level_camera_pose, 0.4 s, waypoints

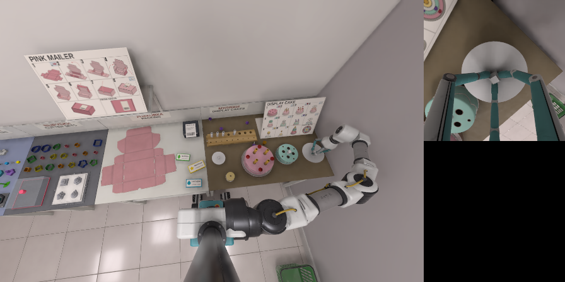R 719 1042 392, 0 100 0, 27 0 -96, 18, tips 0 -16 198, 13 7 198, -13 8 199. Base. Camera 1113, -1 91 42, 100 1 0
R680761348500600500527500404018t500500500i500500500m500500500 B500500500

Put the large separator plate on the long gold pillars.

R654745345500600500525500403003t500515495i483491493m518487492
